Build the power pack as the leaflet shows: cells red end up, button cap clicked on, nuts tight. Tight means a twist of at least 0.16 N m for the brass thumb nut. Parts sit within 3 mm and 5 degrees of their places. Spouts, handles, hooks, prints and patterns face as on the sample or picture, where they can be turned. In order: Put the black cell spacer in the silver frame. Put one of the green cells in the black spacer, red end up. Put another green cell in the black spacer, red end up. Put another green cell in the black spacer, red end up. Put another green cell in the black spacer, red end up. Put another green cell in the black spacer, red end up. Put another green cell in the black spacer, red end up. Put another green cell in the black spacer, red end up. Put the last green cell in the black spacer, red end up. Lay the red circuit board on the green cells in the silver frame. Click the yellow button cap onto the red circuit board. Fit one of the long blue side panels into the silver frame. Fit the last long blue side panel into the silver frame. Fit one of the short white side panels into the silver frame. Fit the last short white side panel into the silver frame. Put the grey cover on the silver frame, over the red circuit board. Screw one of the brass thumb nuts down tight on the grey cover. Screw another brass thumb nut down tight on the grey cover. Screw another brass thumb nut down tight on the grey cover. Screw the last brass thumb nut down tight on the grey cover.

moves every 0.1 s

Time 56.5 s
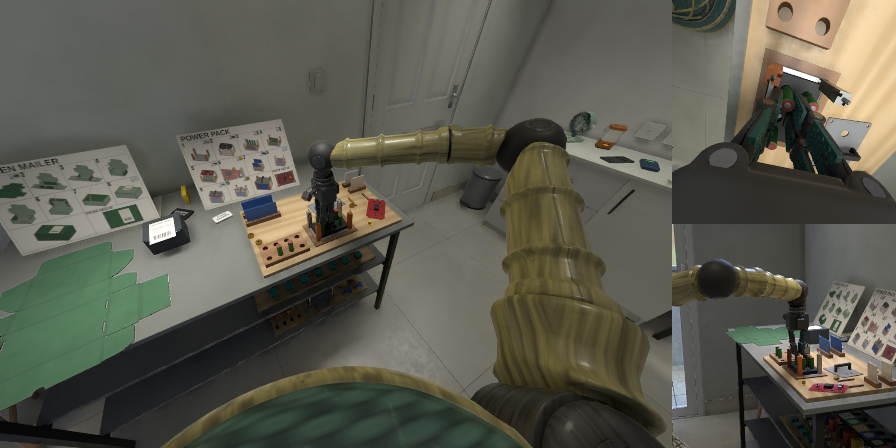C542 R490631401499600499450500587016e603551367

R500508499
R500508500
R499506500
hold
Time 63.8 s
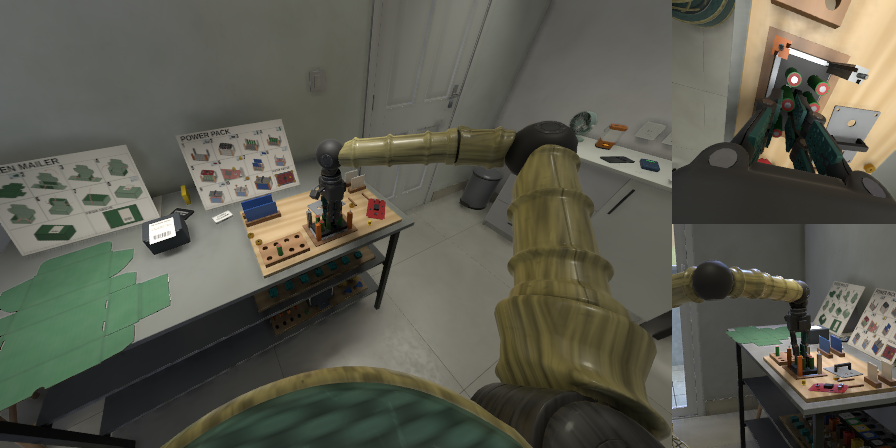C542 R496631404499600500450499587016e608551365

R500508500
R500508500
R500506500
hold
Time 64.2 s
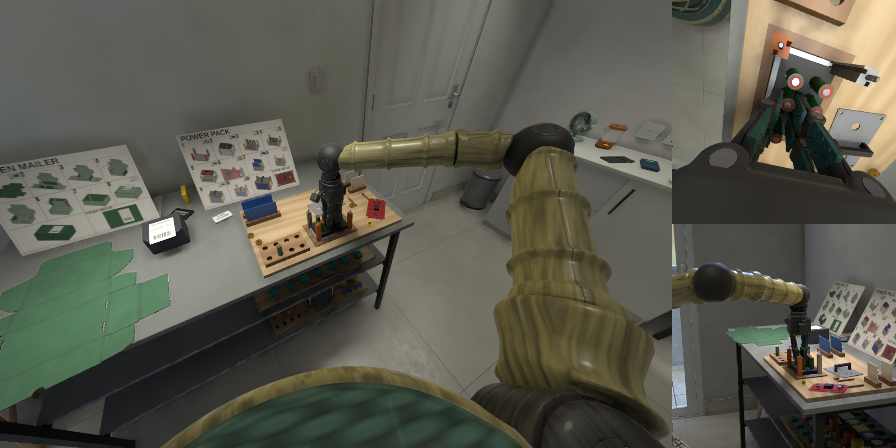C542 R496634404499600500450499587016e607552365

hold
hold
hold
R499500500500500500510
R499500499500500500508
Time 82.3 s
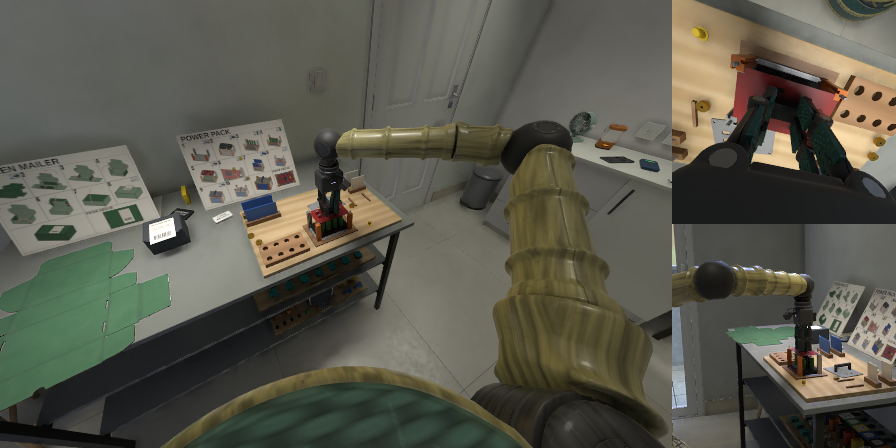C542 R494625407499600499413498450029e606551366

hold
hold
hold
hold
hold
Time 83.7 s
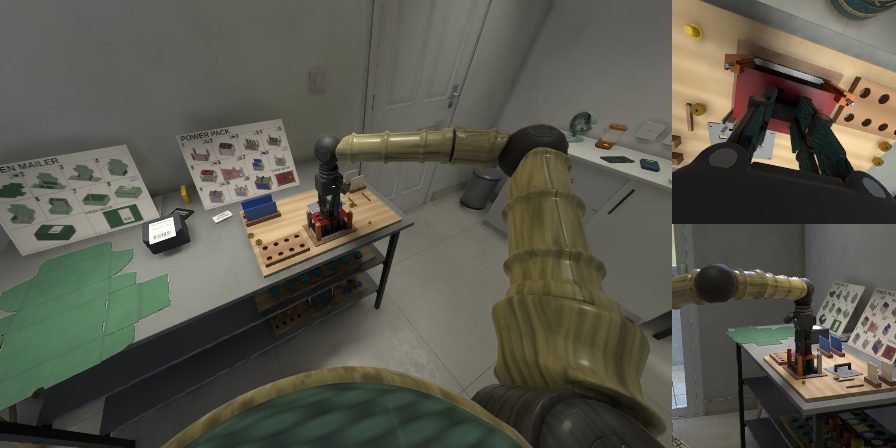C542 R494628407499600499413499450029e606553366

R500500500500500500509
hold
hold
hold
hold
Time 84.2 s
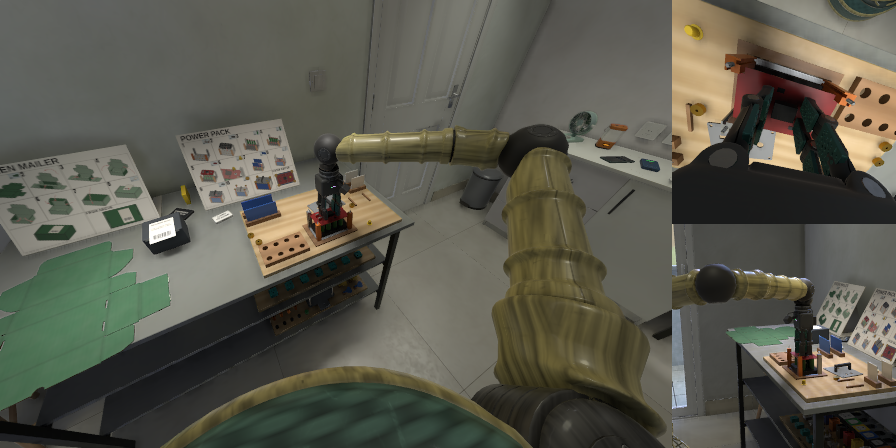C542 R494628407499600499413498450038e606553366

R499492499
R501484499500501500488
R507480501501505500500
R515481504500509500500
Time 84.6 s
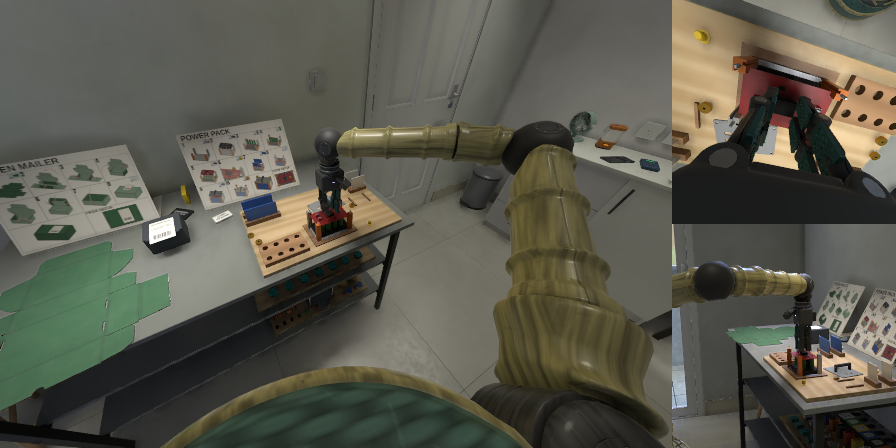C542 R495623407499600500412499453026e607551365

R524485506500513500500
R530488508500516500500
R532491508500518499500
R532494508500518499500
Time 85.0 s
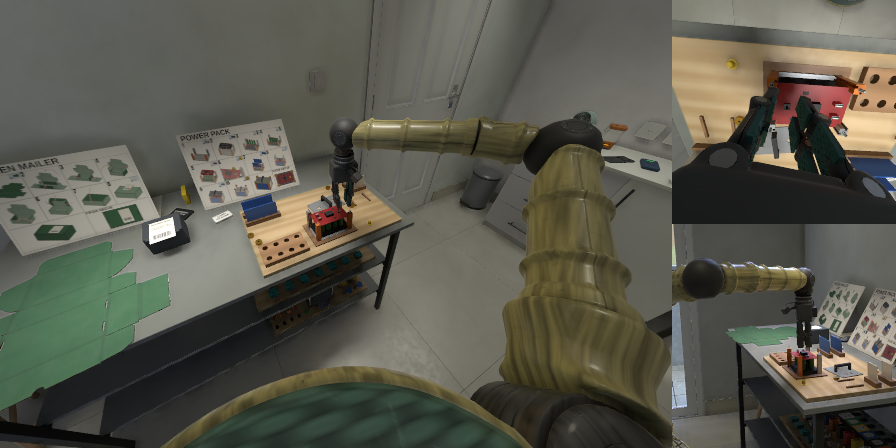C542 R507618411499600500403499474026e616549360

R531499509500518500500
R533503509500519500500e521506488
R533508508500519499500e520509489
R532513508500518499500
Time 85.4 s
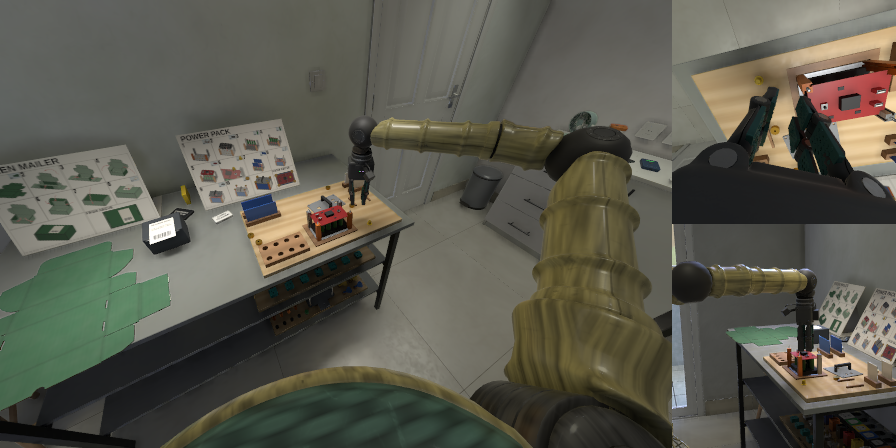C542 R521619415499600500400499502026e625551355

R530523508500517500500
R527532507500516500500
R520536505500511500500
R511533503500506499500
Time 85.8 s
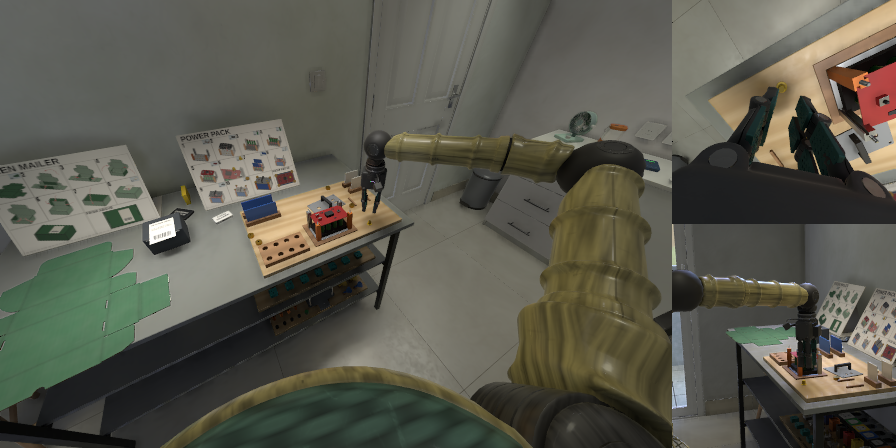C542 R532632418499600500403499524026e631556352

R503523501
R500513499
R499505499
hold
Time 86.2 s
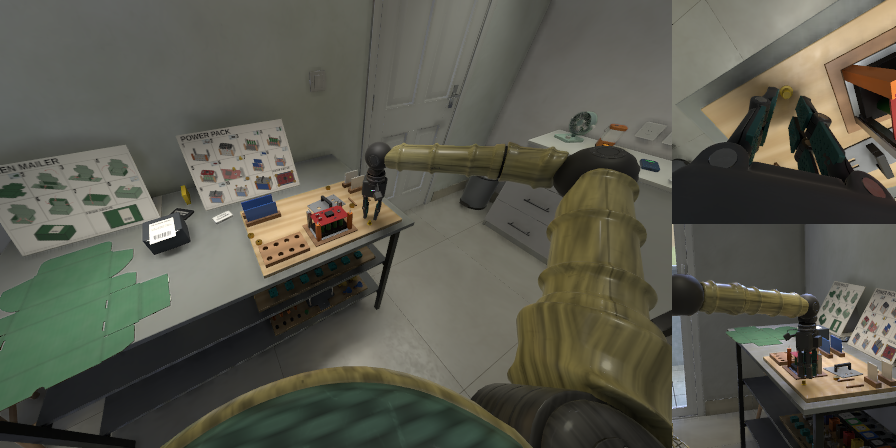C542 R533639418500600500403500526026e631559352

hold
R500506499
R500513499
R500516499
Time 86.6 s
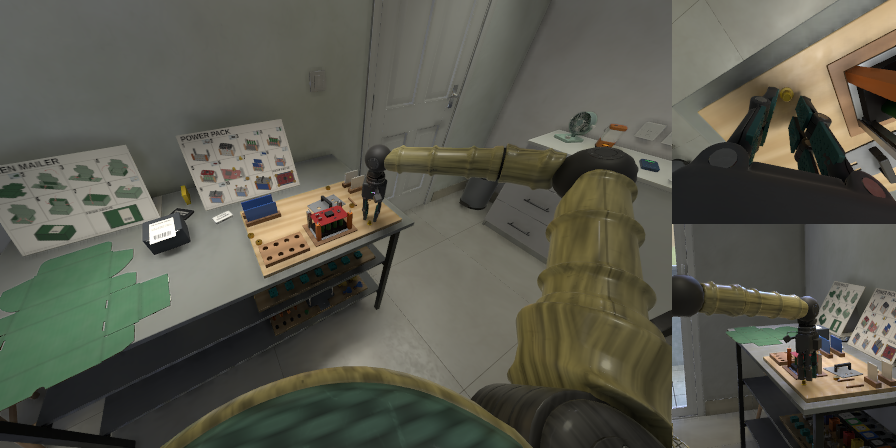C542 R534641418500600500403500526026e631559352

R500514500
R500508500
hold
R499500499
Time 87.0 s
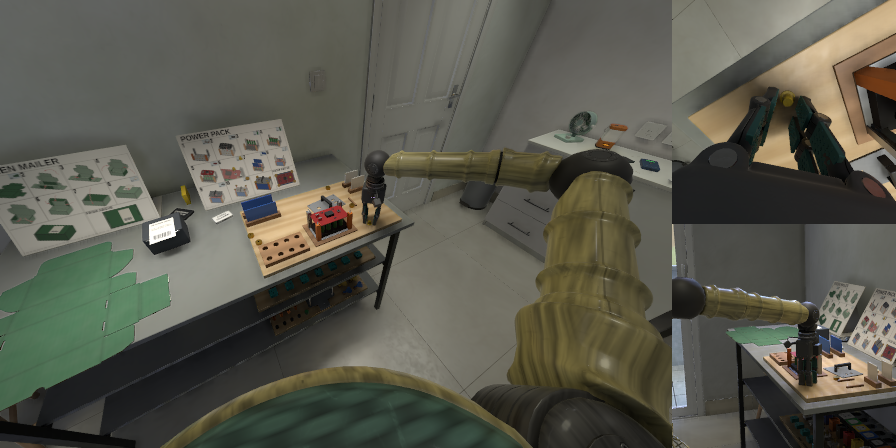C542 R534645418500600500403500526026e631561353

R499500499500501500474
hold
hold
hold
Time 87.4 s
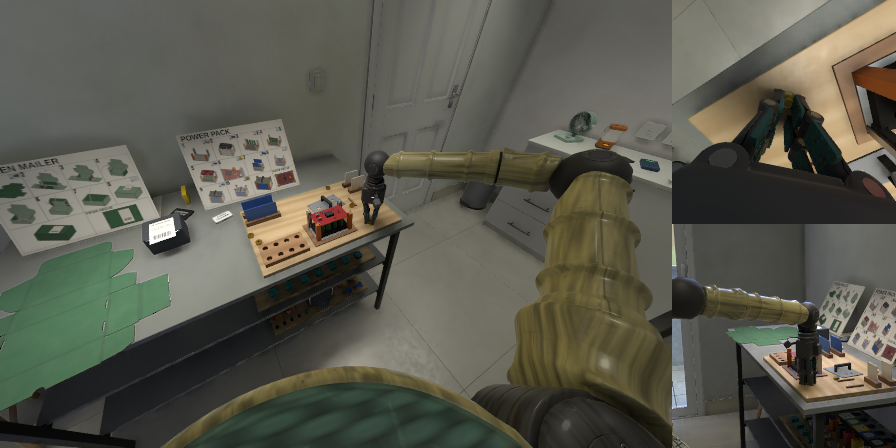C542 R533646418500600500404500527012e631561353

hold
hold
R500495500
R499488499
R494479498500504500500e499496500
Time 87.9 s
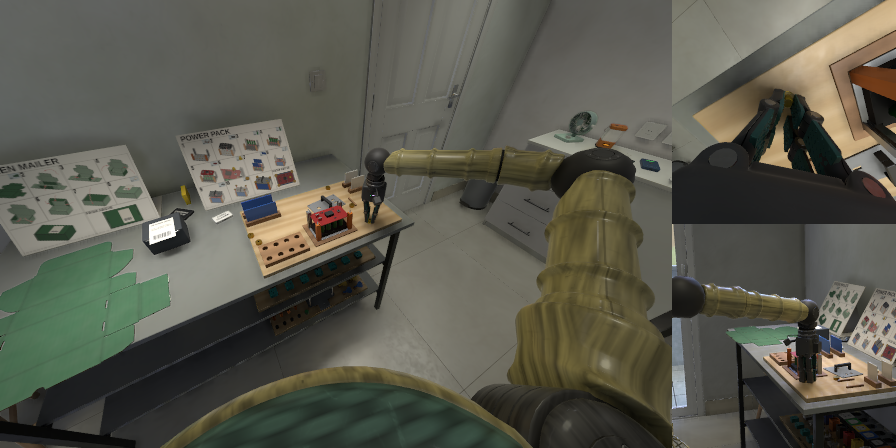C542 R533642418500600500404500527012e631560352

R487471498500509500500
R481467498500514500500
R477467497500518500500
R476471496500519500500
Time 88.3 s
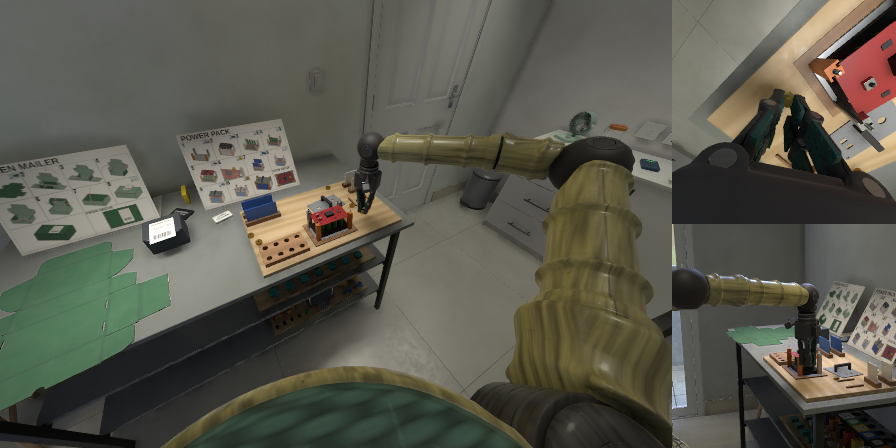C542 R525629417500600500412500548012e628555354

R476474497500518500500
R476477497500518500500
R476479497500519500500
R476482497500519500500
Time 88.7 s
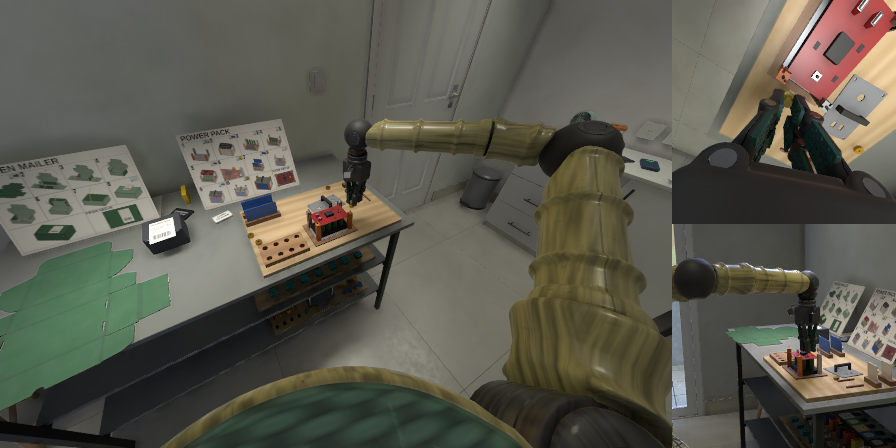C542 R515619415500600500429500571012e621549357

R477487497500518501500
R478495497500516501500
R481503497500515500500e486500508
R487513498500510500500
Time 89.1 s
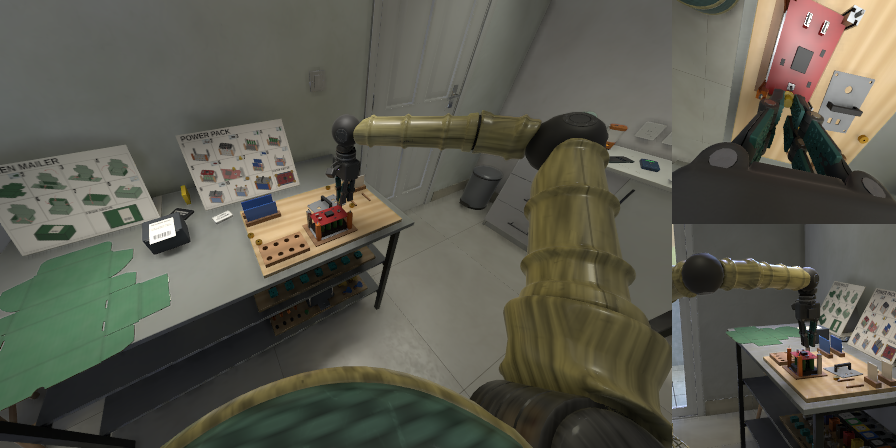C542 R507618414500600500447500585012e614546361

R492520499500506500500
R497516500
R499509500
hold
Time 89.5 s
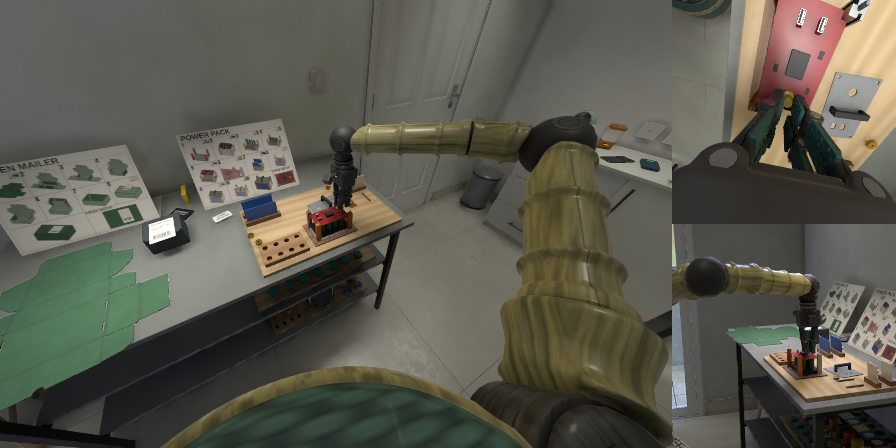C542 R505624414500600500450500587012e612548362

R499501499
hold
hold
R500500500
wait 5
R500499500
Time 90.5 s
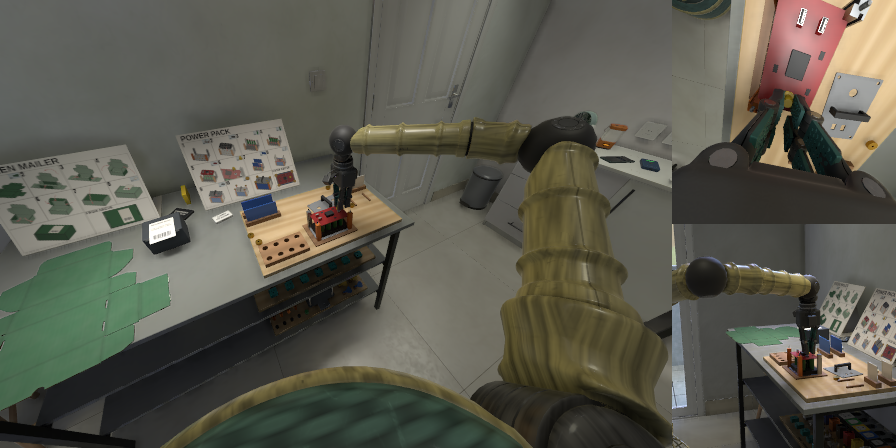C542 R505625414500600500450500587012e612548362

R500499500500501500500
hold
R500500499
R500501499
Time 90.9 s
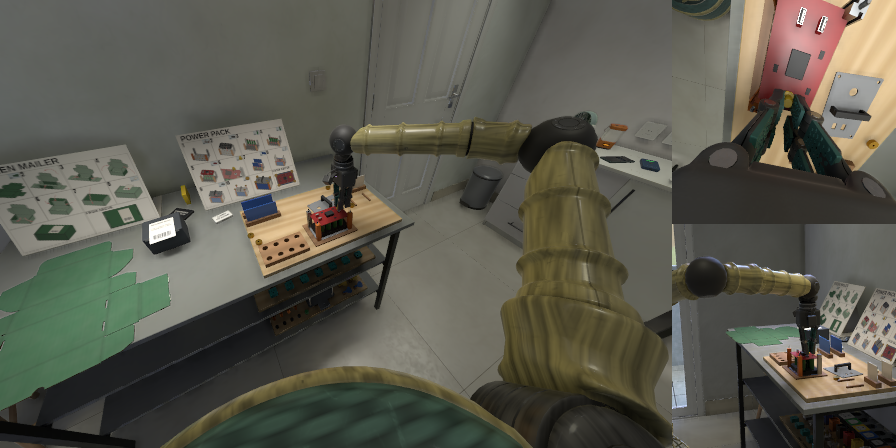C542 R506624414499600500451500587012e612548362

R500502499
R500503500
R499503500
R499502500
